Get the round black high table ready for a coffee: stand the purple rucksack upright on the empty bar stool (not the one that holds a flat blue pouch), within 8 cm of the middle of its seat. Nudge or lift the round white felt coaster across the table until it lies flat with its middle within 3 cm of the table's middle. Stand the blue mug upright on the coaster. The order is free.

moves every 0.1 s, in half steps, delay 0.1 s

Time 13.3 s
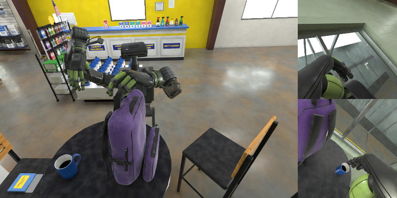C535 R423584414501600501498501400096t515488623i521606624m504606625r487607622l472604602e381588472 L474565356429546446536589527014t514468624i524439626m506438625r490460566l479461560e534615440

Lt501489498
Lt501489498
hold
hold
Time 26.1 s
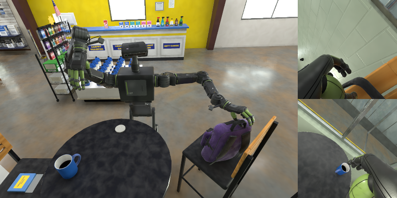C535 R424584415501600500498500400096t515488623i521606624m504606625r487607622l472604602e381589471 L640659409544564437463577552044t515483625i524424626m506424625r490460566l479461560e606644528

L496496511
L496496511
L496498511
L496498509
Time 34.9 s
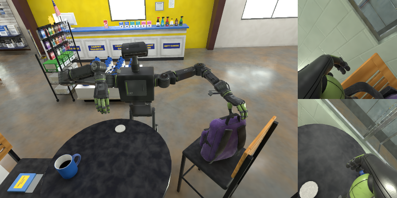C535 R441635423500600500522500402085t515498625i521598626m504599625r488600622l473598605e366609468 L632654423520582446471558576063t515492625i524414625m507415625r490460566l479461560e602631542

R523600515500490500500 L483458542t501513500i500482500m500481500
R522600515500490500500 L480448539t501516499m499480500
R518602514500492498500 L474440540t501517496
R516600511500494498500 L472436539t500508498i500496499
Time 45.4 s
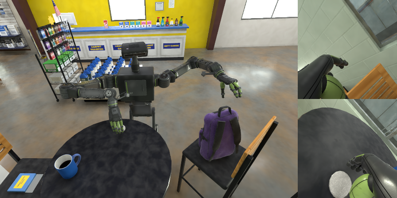C535 R449676427500600500532500405089t515495625i521599625m504599626r488600622l473597606e365626461 L623632441521580445472559575087t515503625i524403626m506400626r490460566l479461560e592625560

L494536538487500495500t500491500i500509500m500512500
L494538538487500495500t500490500i500510500m500512500
L495540534487500495500t500489500i500510500m500512500e477546534
L496538528489500496500i500510500e480546527
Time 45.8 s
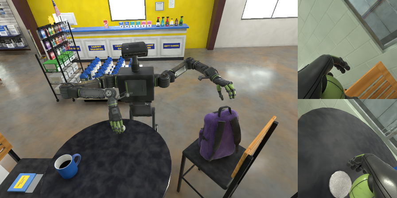C535 R449675428500600500532500405089t515495625i521599625m504599626r488600622l473597606e365626461 L622640449524573436474568569058t515489625i524416626m506416626r490460566l479461560e586633569

L496536520491500496500t500498500i500504500m500505500e484540519
L495534515493502496500t500498500i500504500m500504500e487540516
Re500500500 L495532513495500497500t500498499i500503499m500503499r500500499e487538514
L496532511495500497500t501490499i499507499m500506499r500500498l500500498e487538512
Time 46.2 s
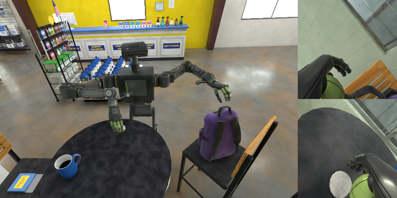C535 R449675428500600500532500405089t515495625i521599625m504599626r488600622l473597606e365626461 L622648453526568431476573564046t515484625i524423626m506423626r490460566l479461560e583642573

L496532509494500499500t500499500i500500499m500501500r499500500l501500500
L496528507494500499500t500502500i500498500r500500501l500500501
L497522505r500500501l500500501
L497512504498500500500
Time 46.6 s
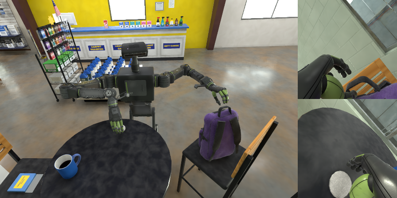C535 R449675428500600500532500405089t515495625i521599625m504599626r488600622l473597606e365627461 L622655454527564428477577560042t515481624i524425625m506425625r490460566l479461560e580650574

hold
L498498500
hold
L498498498
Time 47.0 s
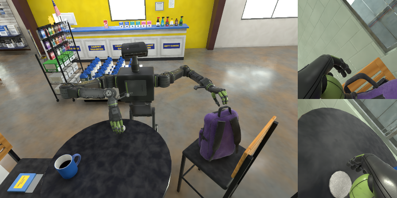C535 R449675428500600500532500405089t515495625i521599625m504599626r488600622l473597606e365627461 L622656454527564428477577560043t515483624i524424625m506424625r490460566l479461560e580650575

L502500488
L507502477
L511502467
L513502464
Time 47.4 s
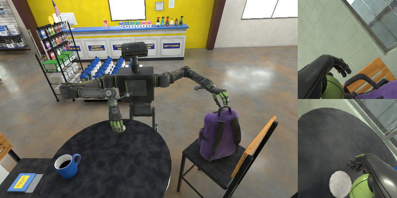C535 R449675428500600500532500405089t515495625i521599625m504599626r488600622l473597606e365627461 L623656451527564428477577560043t515483624i524424625m506424625r490460566l479461560e584654570

L513504464
L511504466500500498500
L511504467
L508504469
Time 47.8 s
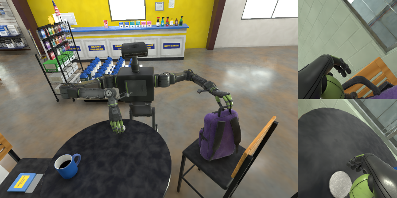C535 R449676427500600500532500405089t515495625i521599625m504599626r488600622l473597606e365627461 L627658443527564428478577560043t515483624i524424625m506424625r490460566l479461560e589659563

L509502467
L511502467
L509500467
L507498467
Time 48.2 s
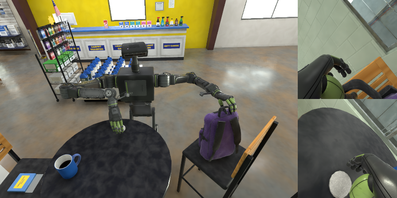C535 R449676428500600500532500405089t515495625i521599625m504599626r488600622l473597606e365627461 L629659436527564428478577560044t515483624i524424625m506424625r490460566l479461560e593662556

L505496466t500499500
L506496469
L506496469
L507496467
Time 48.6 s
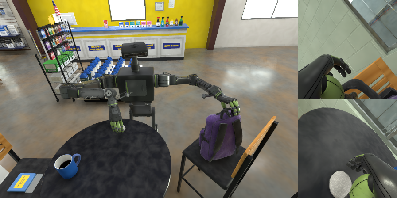C535 R449676428500600500532500405089t515495625i521599625m504599626r488600622l473597606e365627461 L631659429527564428478577560043t515483624i524424625m506424625r490460566l479461560e597662549

L507498467
L507496467
L506496469
L506496469
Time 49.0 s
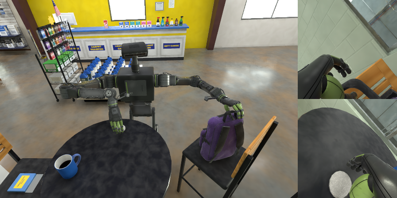C535 R449676427500600500532500405089t515495625i521599625m504599626r488600622l473597606e365627461 L633659421527564428478577560043t515483624i524424625m506424625r490460566l479461560e600662542

L506496469
L506496469e509502467
L506496471
L505494475
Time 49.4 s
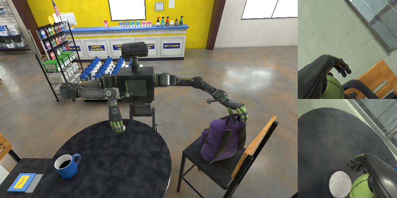C535 R449675427500600500532500405089t515495625i521599625m504599626r488600622l473597606e365626461 L635659414527564428478577560043t515482624i524424625m506424625r490460566l479461560e602662535

L504496482
L502496490
L498496500
L496496507
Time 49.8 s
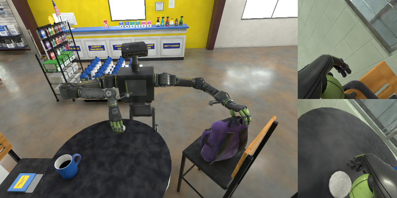C535 R449676427500600500532500405089t515495625i521599625m504599626r488600622l473597606e365626461 L636658410527564428478577560043t515482624i524424625m506424625r490460566l479461560e603661532

L496496511
L494496511
L496498509
L496498509
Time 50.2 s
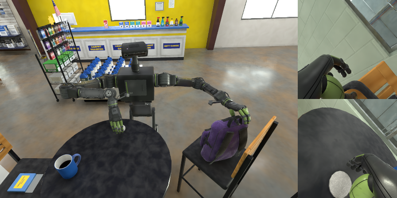C535 R449676427500600500532500405089t515495625i521599625m504599626r488600622l473597606e365626461 L635658411527564428478577560043t515482624i524424625m506424625r490460566l479461560e603661534

L496496509
L496496511
L496498511
L496498511
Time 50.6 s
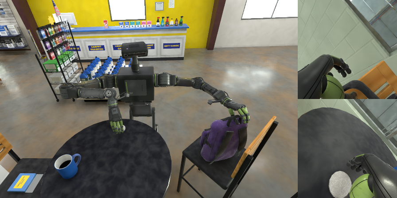C535 R449676427500600500532500405089t515495625i521599625m504599626r488600622l473597606e365626461 L635658413527564428478577560043t515482624i524424625m506424625r490460566l479461560e602662535

L496496509
L494496509
L494498509
L496498511
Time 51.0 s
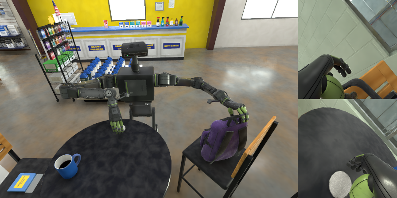C535 R449676427500600500532500405089t515495625i521599625m504599626r488600622l473597606e365626461 L634658415527564428478577560043t515482624i524424625m506424625r490460566l479461560e602662537

L496498511
L496496511
L496496509
L496496509
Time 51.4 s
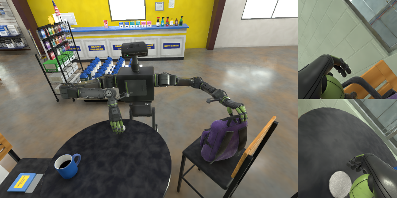C535 R449676427500600500532500405089t515495625i521599625m504599626r488600622l473597606e365626461 L634658417527564428478577560043t515482624i524424625m506424625r490460566l479461560e601662539

hold
L497498504
hold
hold
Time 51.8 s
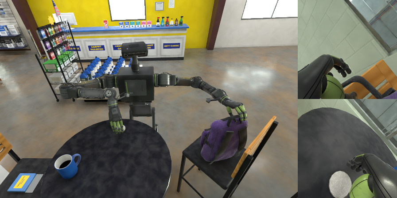C535 R449676427500600500532500405089t515495625i521599625m504599626r488600622l473597606e365626461 L634658417527564428478577560043t515482624i524424625m506424625r490460566l479461560e601662539

L493494513
L489490526
L485486534
L484484538t500506500i500494500m500494500
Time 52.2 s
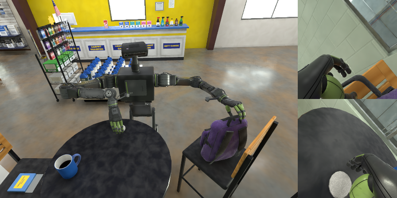C535 R449676427500600500532500405089t515495625i521599625m504599626r488600622l473597606e365626461 L632657423527564428477577560043t515482624i524424625m506424625r490460566l479461560e599662543

L484484538t500510500i500490500m500490500e488500530
L485482536e486502530
R498498502 L482470537
L481456541t500504500i500496500m500496500
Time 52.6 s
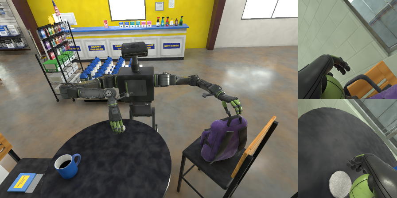C535 R449675427500600500532500405089t515495625i521599625m504599626r488600622l473597606e365626461 L629653430527564428478577560062t515492624i524415625m506415625r490460566l479461560e596662550

L481440545t500515500i500485500m500485500
L480426547t500519499i500480499m500480500
L481426541t500515499e494472519
L486432530e498482510
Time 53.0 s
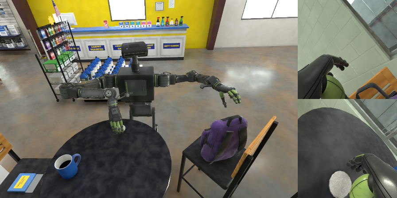C535 R449676428500600500532500405089t515495625i521599625m504599626r488600622l473597606e365627461 L626639439527564428478577560096t515510624i524394624m506396626r490460566l479461560e594656557

L492448521
L493464513t500501500
L495480505
hold
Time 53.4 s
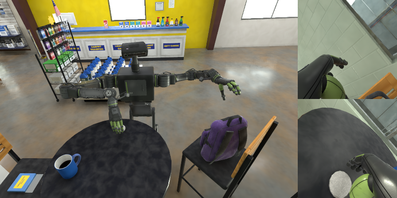C535 R449675428500600500532500405089t515495625i521599625m504599626r488600622l473597606e365626461 L625631442527564428478577560096t515512623i524394624m506394625r490460566l479461560e594653558

hold
L498498502
hold
R496502497
R495506495
R495510495
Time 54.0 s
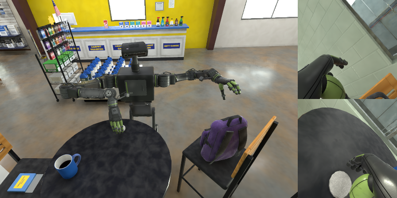C535 R449676427500600500532500405089t515495625i521599625m504599626r488600622l473597606e365627461 L625631442527564428478577560096t515512623i524394624m506394625r490460566l479461560e594653558

R496512499
R498516502
R498516502
R498512502
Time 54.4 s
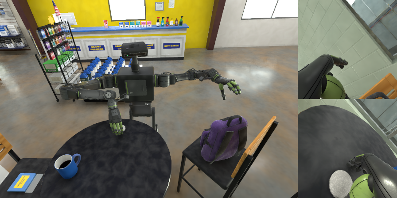C535 R449680427500600500532500405089t515495625i521599625m504599626r488600622l473597606e365629461 L625631442527564428478577560096t515512623i524394624m506394625r490460566l479461560e594653558

R498508502
hold
R498504502t500505500i500493500m500494500r500494500l500490503
Rt500511500i500487500m500488500r500488500l500485504
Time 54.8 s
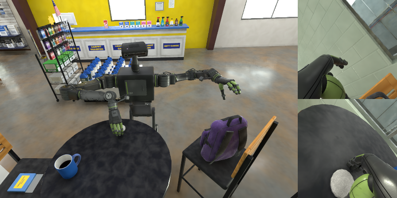C535 R449680427500600499532499405089t515495625i521599625m504599625r488599622l473597606e365629461 L625631442527564428478577560096t515512623i524394624m506394625r490460566l479461560e594653558

R498502500i500488500r500488500
Rt500511500i500488500m500488500r500488500l500493501
R498502502t500511500i500495500m500488500r500490500
R498500502t500503500i500499500m500498500r500495500l500501500
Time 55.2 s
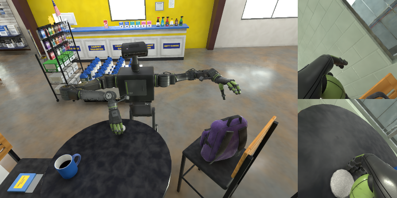C535 R449680427500600500532500405066t515504624i521584625m504586625r488584622l473581609e365629461 L625631442527564428478577560096t515512623i524394624m506394625r490460566l479461560e594653558

Rt501504500i500497500m500504500
Rt501508500i500494500m500504500
Rt501511500i500492500m500501500
Rt501510500i500493500m500498500
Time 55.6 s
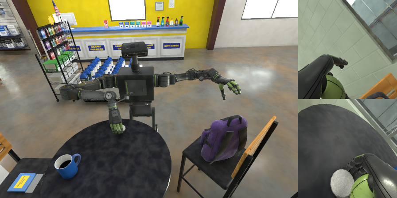C535 R449680427500600500532500405064t515506624i521584625m504586625r488580622l473583609e365629461 L625631442527564428478577560096t515512623i524394624m506394625r490460566l479461560e594653558

Rt501511500i500491500m500495500r500498500l500497500
hold
Rt500511500i499490499r500497500l500497500
R498500500t500512500i499490499m500498500
R497488493
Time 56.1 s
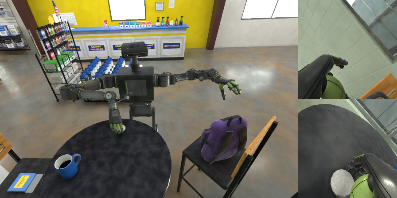C535 R449680427500600500532500405060t515507625i521582625m504582625r488578622l473580609e365629461 L625631442527564428478577560096t515512623i524394624m506394625r490460566l479461560e594653558

R497474485
R497470465
R495478444
R494486419t502511499i500490499m500497499r500499500l500498500
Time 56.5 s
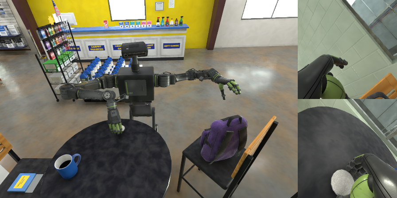C535 R448675417500600500532500405058t514509625i521582625m504582625r488577622l473579609e366628460 L625631442527564428478577560096t515512623i524394624m506394625r490460566l479461560e594653558

R491492402
R491496394
R492498390
R492500390
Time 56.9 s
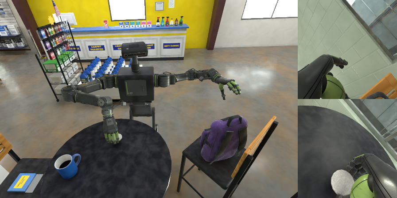C535 R447674397500600501532501405056t515510624i521581625m504581624r488576622l473578609e371629455 L625631442527564428478577560096t515512623i524394624m506394625r490460566l479461560e594653558

R491502394
R492504407
R494506419
R495512444t500511499i500489499m500497500r500497500l500498500
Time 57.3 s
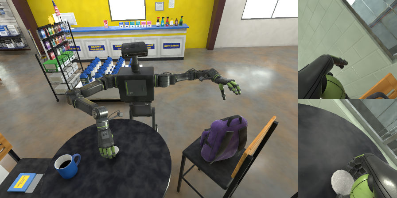C535 R446675375500600501532501405055t515510624i521581625m504580624r488576622l473578609e381632449 L625631442527564428478577560096t515512623i524394624m506394625r490460566l479461560e594653558

R497518467
R497522483
R498522491t500509499i499493499
R496514497t500503500i500498500m500499500r500501500
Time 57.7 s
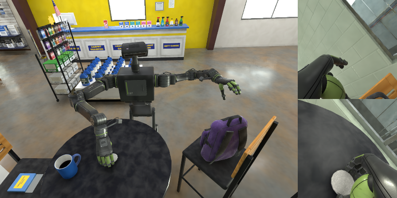C535 R445680370501600500532500405054t514510624i521579625m504579625r488574622l473576609e384634447 L625631442527564428478577560096t515512623i524394624m506394625r490460566l479461560e594653558

Rt500499500i500502500m500502500r500502500l500502500
R496504501500500502500t500497500i500504500m500504500r500505500l500504500
Rt500495500i500506500m500506500r500506500l500506500
Rt500485500i500516500m500514500r500520500l500518497
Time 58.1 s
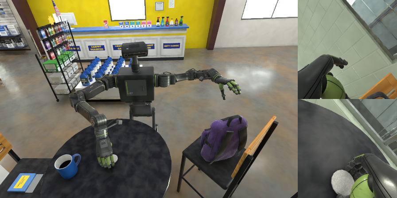C535 R445680370500600500532500405060t515508624i521583625m504583625r488578622l472580610e384634447 L625631442527564428478577560096t515512623i524394624m506394625r490460566l479461560e594653558

Rt500484500i500518500r500517500
R497504504t501487499i500516499m500509500r500513499
Rt500499500i500505499l500504499
Ri500499500m500503501
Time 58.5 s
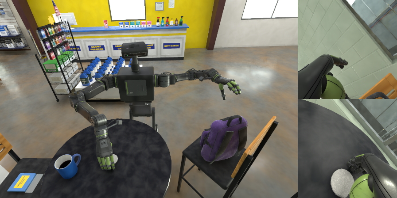C535 R445680370500600499532499405090t515493624i521602625m504594625r488596621l472596606e384634447 L625631442527564428478577560096t515512623i524394624m506394625r490460566l479461560e594653558

Rt500507502i500494501m500501501
Rt500511502i500493502m500499501
R498504502t500512502i500493502
Rm500498500
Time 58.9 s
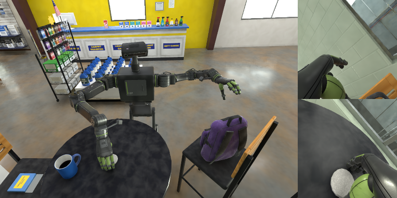C535 R445680370500600499532499405080t515499626i521594627m504594625r488597621l472596607e384634447 L625631442527564428478577560096t515512623i524394624m506394625r490460566l479461560e594653558

hold
hold
R490484498t501505500i500500499m500501500r500501500l500502499
R479462494500504500500t501497499i500505499m500506500r500504501l500505498
R464436489500508500500t500486497i500511498m500512500r500508500l500507497
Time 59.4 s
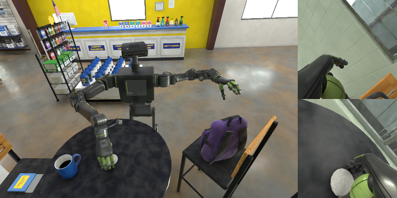C535 R444678369500600500532500405072t515506626i521593627m504593625r488597621l473596607e384633447 L625631442527564428478577560096t515512623i524394624m506394625r490460566l479461560e594653558

R449422488500512500500t500483497i500508499m500512500r500508500l499507496
R432424482498516500500i500507498
R419434477498520500500
R409444474500522500500r500501500l499504498
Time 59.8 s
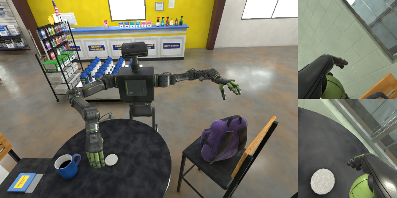C535 R432663365500600499522499402096t515488623i521604625m504606625r487606622l473601604e381626449 L625631442527564428478577560096t515512623i524394624m506394625r490460566l479461560e594653558

R406450471500522500500
R406456471500522500500
R406460471500522500500
R409476474500520500500
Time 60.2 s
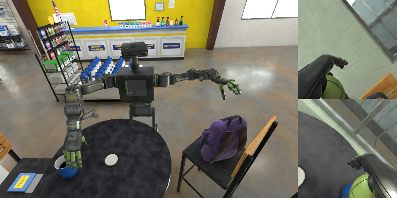C535 R410652358500600500503500400096t515487623i521605624m504606625r487607622l472605602e381623450 L625631442527564428478577560096t515512623i524394624m506394625r490460566l479461560e594653558

R419492475500516502500
R438508481500510502500
R461516490
R482512496498502500500
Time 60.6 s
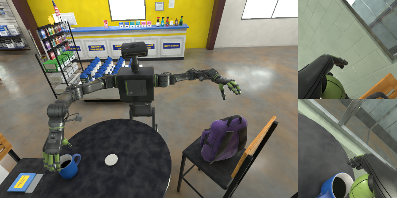C535 R397653354500600500495500400096t515487623i521605624m504606625r487607622l472605602e383623449 L625631442527564428478577560096t515512623i524394624m506394625r490460566l479461560e594653558

hold
R497498504
hold
hold
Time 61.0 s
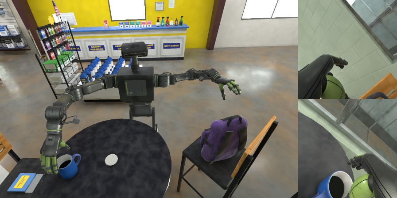C535 R396653354500600500495500400096t515487623i521605624m504606625r487607622l472605602e382624450 L625631442527564428478577560096t515512623i524394624m506394625r490460566l479461560e594653558

hold
hold
R499498504
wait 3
R496516501
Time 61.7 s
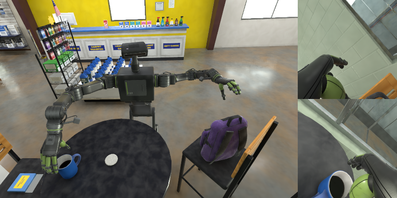C535 R396653354500600500495500400096t515487623i521605624m504606625r487607622l472605602e382624450 L625631442527564428478577560096t515512623i524394624m506394625r490460566l479461560e594653558

R494534499
R494544499
R496544501
R498538502
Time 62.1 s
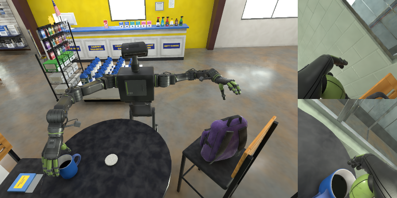C535 R396661353500600500495500400096t515487623i521605624m504606625r487607622l472605602e380628450 L625631442527564428478577560096t515512623i524394624m506394625r490460566l479461560e594653558

R497530504
R500516502500500500500
hold
Rt500502501
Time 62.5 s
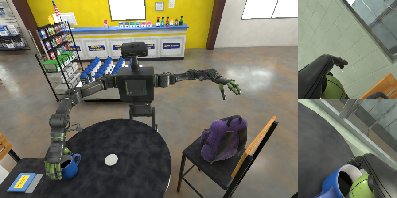C535 R396666353500600500494500400096t515486622i521605624m504606625r487607622l472605602e379630450 L625631442527564428478577560096t515512623i524394624m506394625r490460566l479461560e594653558

Ri500492502m500494500r500494500l501496502
Ri500483502m500488500r500488500l501491505
Ri500485501m500488500r500488500
R498500502i500489500m500488500r500488500l500494503
